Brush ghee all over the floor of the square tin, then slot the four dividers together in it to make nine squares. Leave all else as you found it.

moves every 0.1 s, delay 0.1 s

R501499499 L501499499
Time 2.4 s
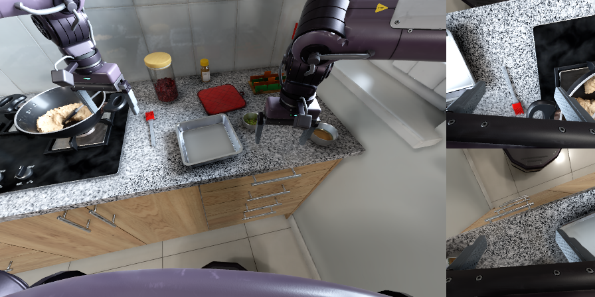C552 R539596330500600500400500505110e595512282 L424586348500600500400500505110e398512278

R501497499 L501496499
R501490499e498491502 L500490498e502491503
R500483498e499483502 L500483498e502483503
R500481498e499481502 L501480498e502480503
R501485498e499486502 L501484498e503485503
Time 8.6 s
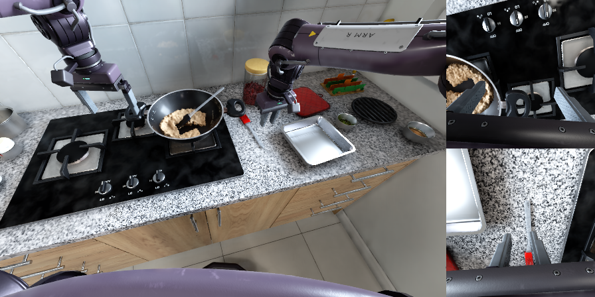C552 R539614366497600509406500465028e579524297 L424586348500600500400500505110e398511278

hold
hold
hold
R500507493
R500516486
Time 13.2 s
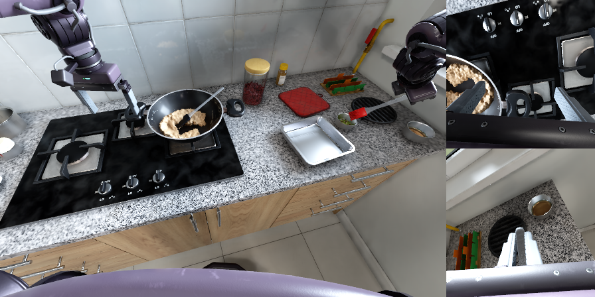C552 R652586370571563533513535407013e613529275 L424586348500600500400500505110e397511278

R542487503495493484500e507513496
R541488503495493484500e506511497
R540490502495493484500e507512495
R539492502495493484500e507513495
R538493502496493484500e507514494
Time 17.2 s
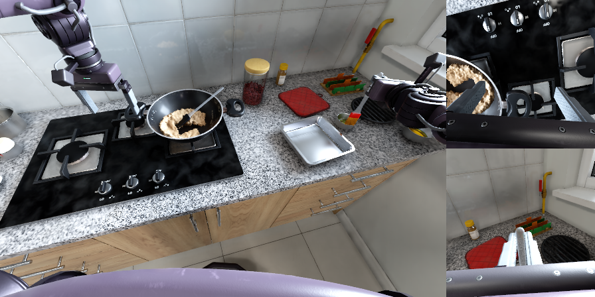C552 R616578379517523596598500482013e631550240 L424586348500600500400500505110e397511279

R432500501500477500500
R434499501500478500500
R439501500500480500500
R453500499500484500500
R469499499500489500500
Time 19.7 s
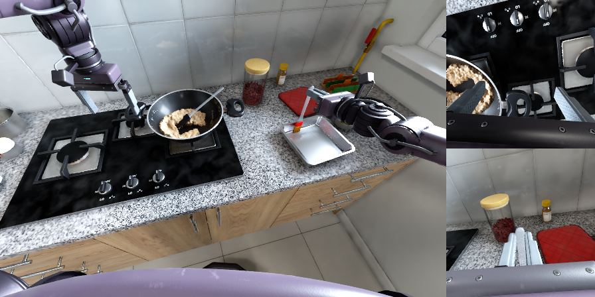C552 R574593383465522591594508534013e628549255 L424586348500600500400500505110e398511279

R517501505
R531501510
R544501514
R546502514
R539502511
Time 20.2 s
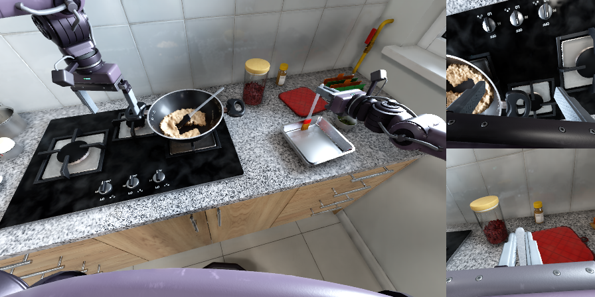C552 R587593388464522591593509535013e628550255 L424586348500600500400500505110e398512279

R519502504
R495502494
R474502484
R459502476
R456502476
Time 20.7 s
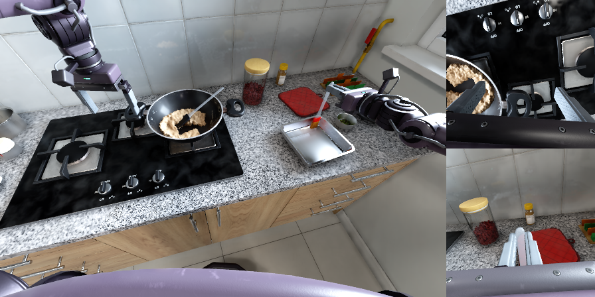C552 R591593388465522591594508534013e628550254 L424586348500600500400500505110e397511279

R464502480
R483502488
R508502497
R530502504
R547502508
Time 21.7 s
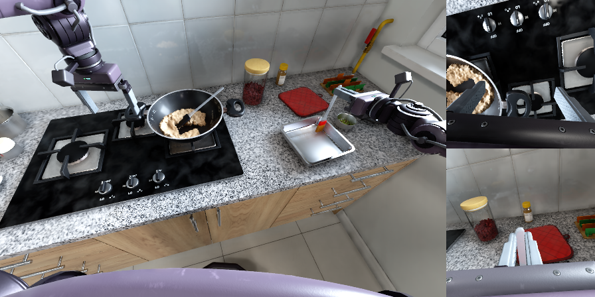C552 R598593385464521591593509535013e629552249 L424586348500600500400500505110e397511279

R458502475
R457502475
R464502480
R483502488
R507502497
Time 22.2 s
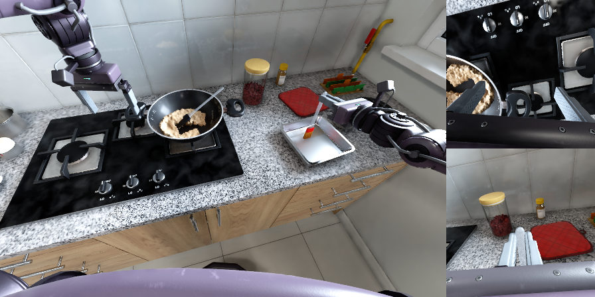C552 R581593375465522591594508534013e631552244 L424586348500600500400500505110e398511279

R530502505
R547503508
R549503508
R540503507
R520503501
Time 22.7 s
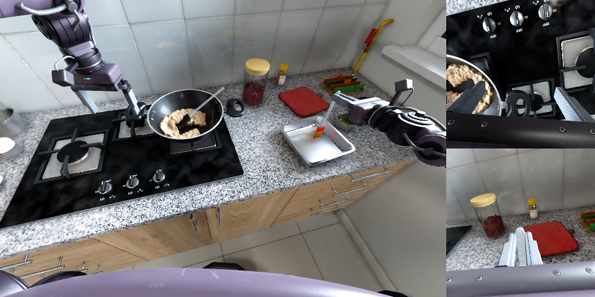C552 R596593377464522591593509535013e631553242 L424586349500600500400500505110e398512279

R496503492
R475502483
R458502476
R456502475
R464502480
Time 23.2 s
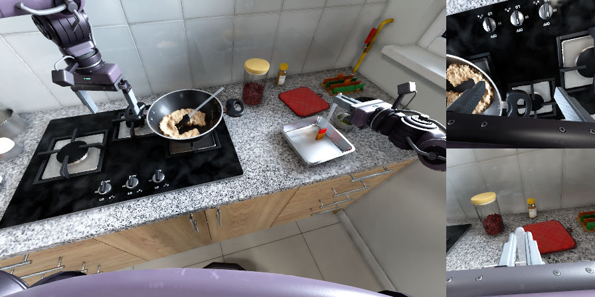C552 R591593372465522591594507534012e631553238 L424586348500600500400500505110e397511279

R483502488
R508502498
R530502505
R547503508
R549503508
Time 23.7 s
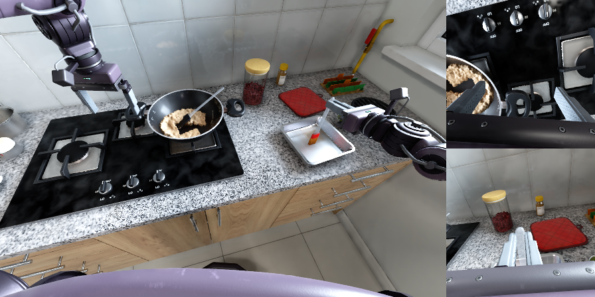C552 R588593369464522591593509535012e632554235 L424586349500600500400500505110e398511279

R540503507
R520503501
R496503492
R474502483
R458502476
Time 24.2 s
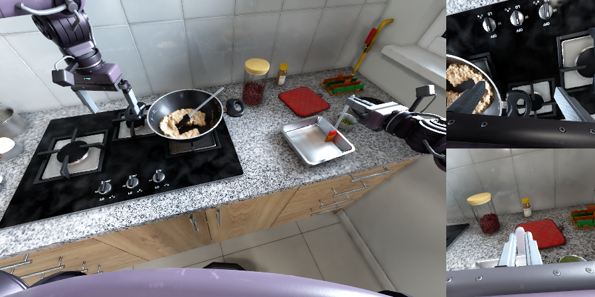C552 R602593370465521591593508535013e632554234 L424586349500600500400500505110e398511279

R457502475
R464502480
R483502488
R508502498
R530502505
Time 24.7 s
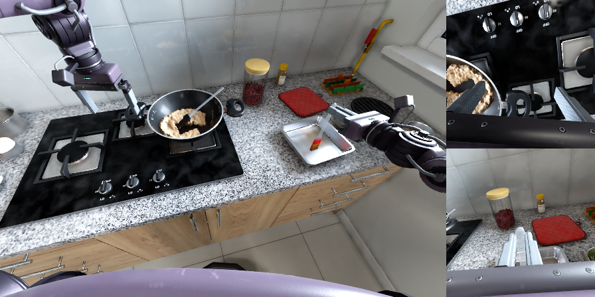C552 R585593361465522591594508534012e632554229 L424586349500600500400500505110e398511279

R546503508
R548503508
R540503507
R521503501
R496503492
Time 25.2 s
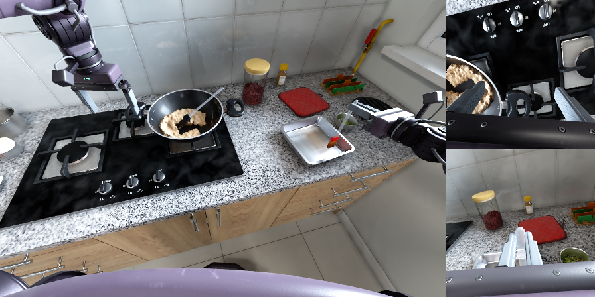C552 R604593365464522591593509535013e632554229 L424586349500600500400500505110e398512279

R474503483
R459503476
R457502475
R463502479
R482502488
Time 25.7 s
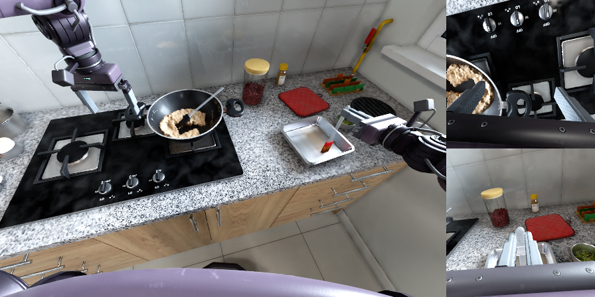C552 R592593357465522591594507534013e631553223 L424586349500600500400500505110e398512279

R508502498
R531502505
R547502509
R548502509
R540502507
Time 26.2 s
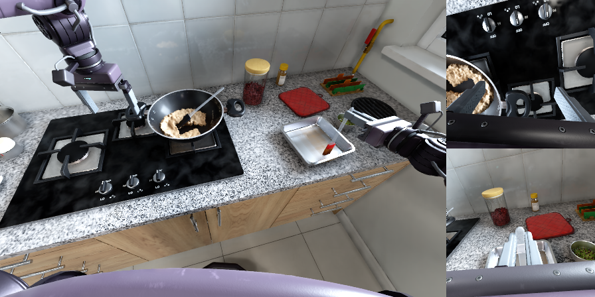C552 R599593357464522591593509535012e632553221 L424586349500600500400500505110e398512279

R520502501
R494502493
R473502486
R457502480
R454501480
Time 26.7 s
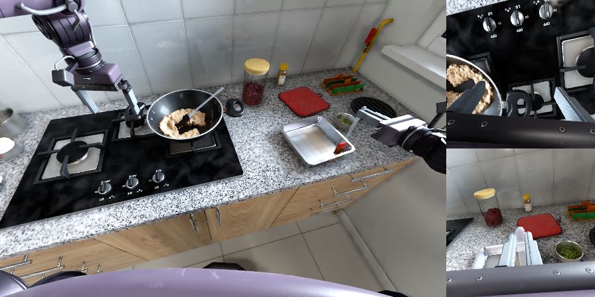C552 R603593356465522591594507534012e631552220 L424586349500600500400500505110e397511279

R462501483
R482501491
R507502501
R529502509
R544502515
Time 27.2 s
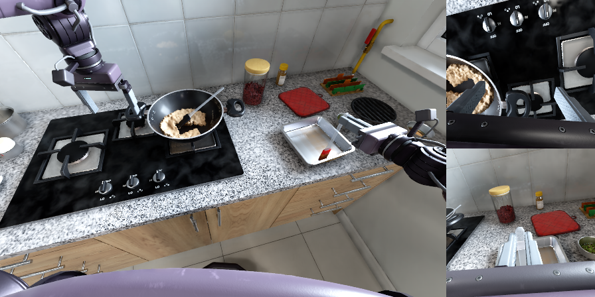C552 R591593351464522591593509535012e631551217 L424586349500600500400500505110e398512279

R540502513
R520502506
hold
hold
R498491498500500497500
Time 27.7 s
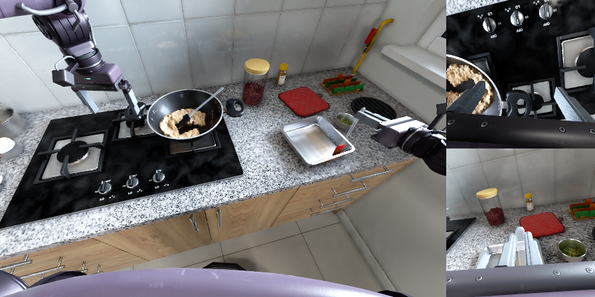C552 R604593356464522591593509535012e631552220 L424586349500600500400500505110e398512279

R497482497500500496500
R498469497502502495500
R501462498503504494500
R516468503502510495500
R533481508501517497500
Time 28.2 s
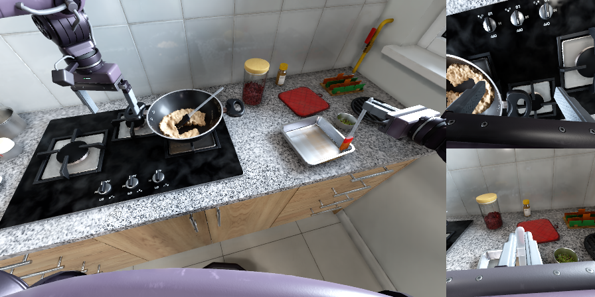C552 R604581355469523592595501532012e630551215 L424586348500600500400500505110e397511279

R548492511500522499500
R557498513500525500500
R560499513501527500500
R560500513501527500500
R559500512500527500500
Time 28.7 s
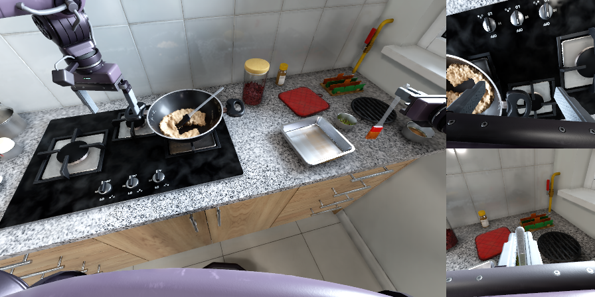C552 R630577362509522597600499491012e631550218 L424586349500600500400500505110e397511279

R559499511500527499500
R559499511500527499500
R559500510500527500500
R559500510500527500500
R558500509500527500500e494503550
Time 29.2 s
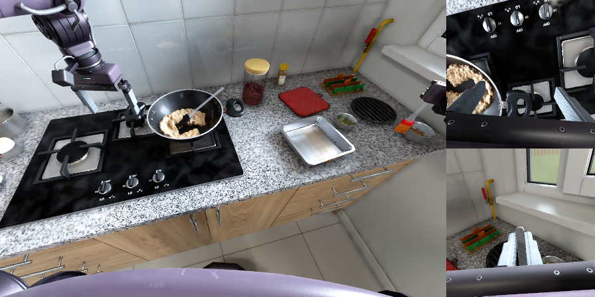C552 R664577369555522580583499444012e632553234 L424586348500600500400500505110e397511279

R554500509501526500500e491501552
R548497508501523499500
R535500505500517500500
R523499502500512500500
R510498500
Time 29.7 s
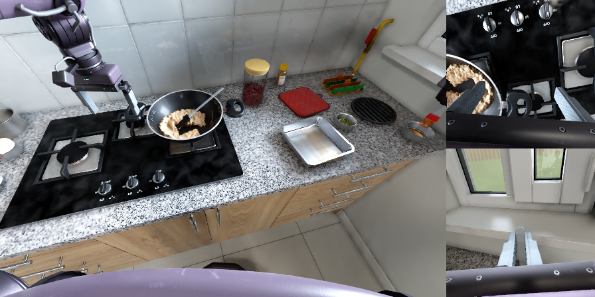C552 R692578373584522549551499414012e626555258 L424587348500600500400500505110e397512278

hold
R499498498
hold
hold
hold
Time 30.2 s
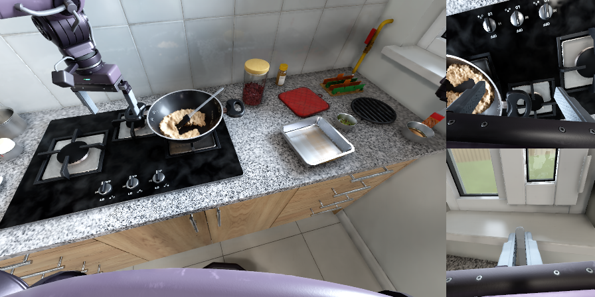C552 R695578374587522545546499411012e625555261 L424587348500600500400500505110e397512279

R497498499
R496498499
hold
R498498499
hold
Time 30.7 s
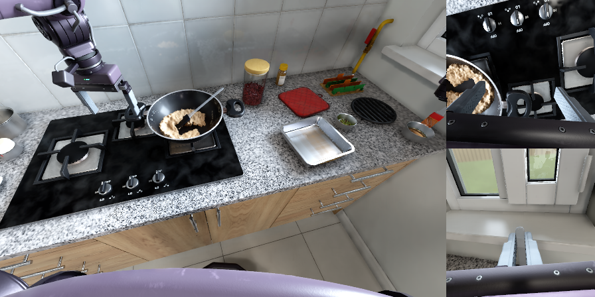C552 R694578374586522545547499411012e625555261 L424587348500600500400500505110e397512278

hold
R499507498501500501500
R499516497
R499524497
R499528498
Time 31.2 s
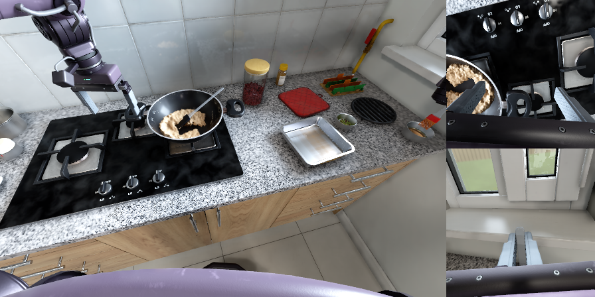C552 R694581374586522545547500411012e625556261 L424587348500600500400500505110e397512278

R498525499
R498518499500500501500
R500509495
R501501493
R500499497
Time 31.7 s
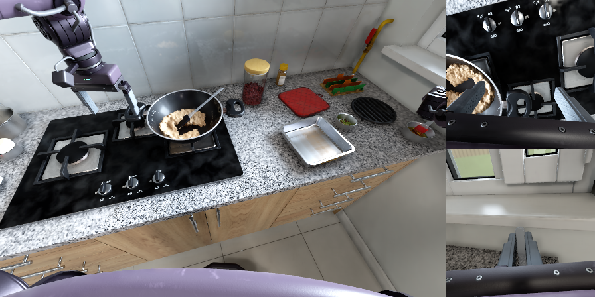C552 R695594373586523545546500411012e624559262 L424587348500600500400500505110e397512278

R497497502
R496488503
R497477501
R495467499500499500500
R489462499500496500500
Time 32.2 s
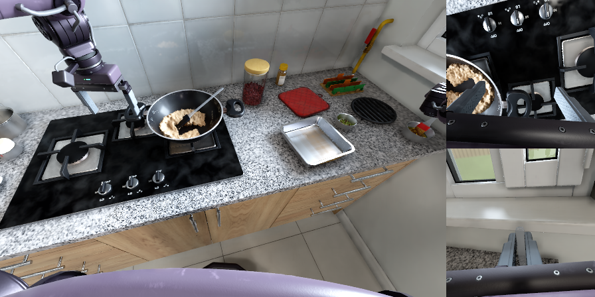C552 R694587374586523545547500412012e625557261 L424587348500600500400500505110e397512278

R472473502500490500500
R454488505500483499500
R441497508501478499500
R434500509501475500500
R430500509500474500500
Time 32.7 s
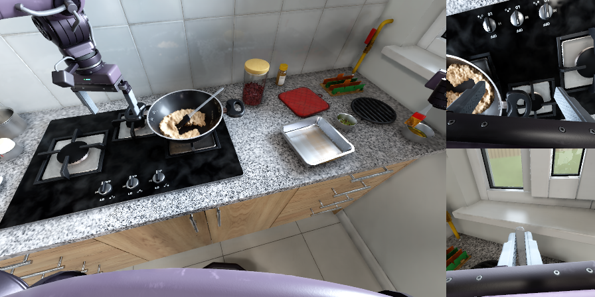C552 R676578376573523564566500425012e629555251 L424587348500600500400500505110e397512279

R429501508500473500500
R429501507500473500500
R429500507500473500500
R429501507500473500500
R428501507500473500500
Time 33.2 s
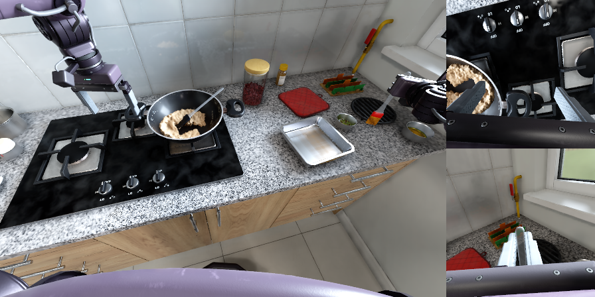C552 R634579381529523593596500471012e631554241 L424587348500600500400500505110e397512279

R428501506500473500500
R429500505500474500500e499500512
R432500504500475500500e498500517
R438499503501477500500e497500518
R452500501500482500500
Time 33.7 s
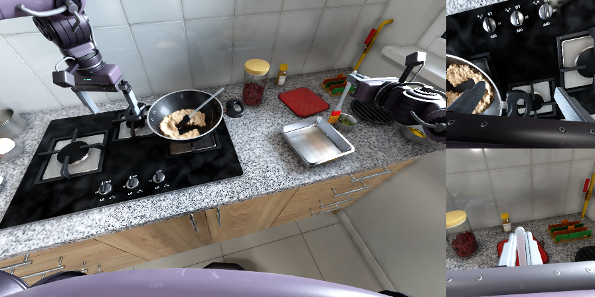C552 R599579384486523596599500514012e631554244 L424587348500600500400500505110e397512279

R468500500500487500500
R484500499
R495499499
hold
hold
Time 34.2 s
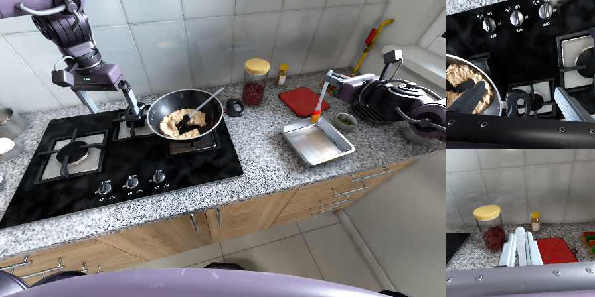C552 R584580385467523592594500534012e630554248 L424586348500600500400500505110e397512279

hold
hold
R500499499
R501499498
hold
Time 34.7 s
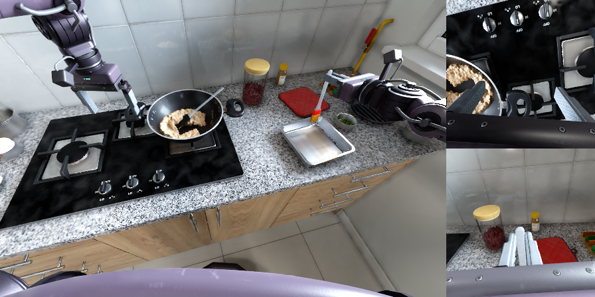C552 R584580385467523592594500534012e630554248 L424586348500600500400500505110e397512279

hold
hold
R496505500500499498500
R492513500501499497500
R490521501502500496500
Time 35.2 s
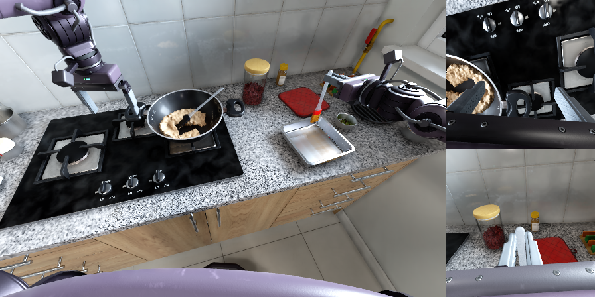C552 R584581385467523592594499534012e630554249 L424586348500600500400500505110e397512279

R490525501502500495500
R494522500
R497517498
R500509498500500499500
hold
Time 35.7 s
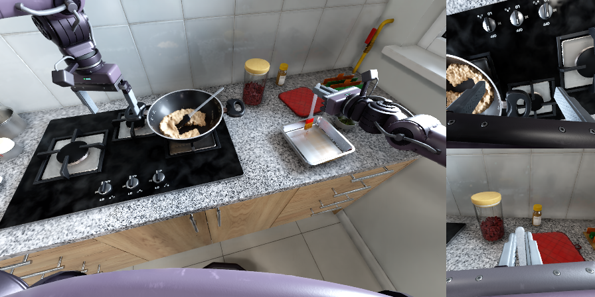C552 R580592385468523592594493534012e629557252 L424587348500600500400500505110e397512278

hold
hold
hold
R499500499
R497501498
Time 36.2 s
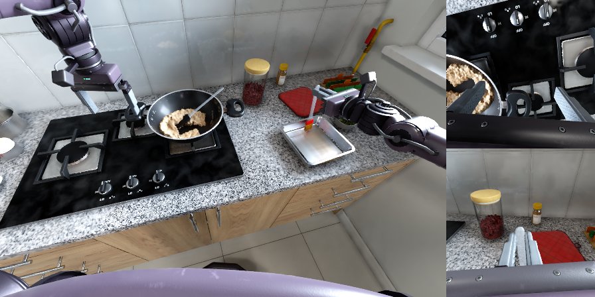C552 R581593386468523592594492534012e629558252 L424586348500600500400500505110e397512279

R487502494
R475503489
R462504484
R453503481
R457503483
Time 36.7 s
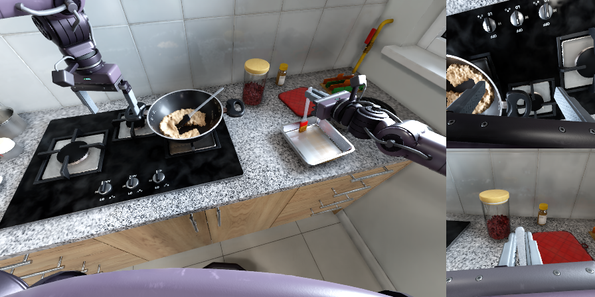C552 R568593381469523592594491534013e628559254 L424586348500600500400500505110e397512279

R470502487
R495502494
R519502502
R540502507
R549502509
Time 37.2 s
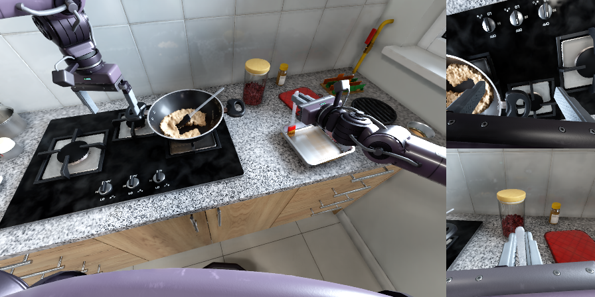C552 R563593378468523592594492535012e629559253 L424587348500600500400500505110e398512279

R544502508
R533503505
R508503497500500499500
R485502488
R465502479
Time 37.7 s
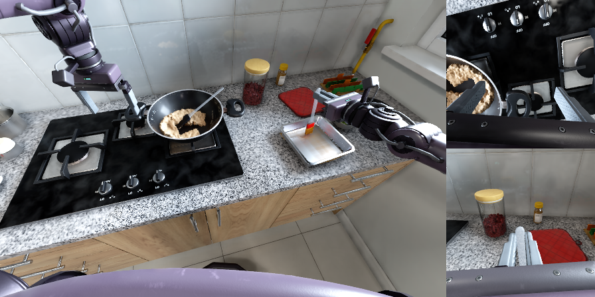C552 R580593381468522592593492535012e629558249 L424586348500600500400500505110e397512279

R455502474
R459502477
R471502483
R496502493
R520502501
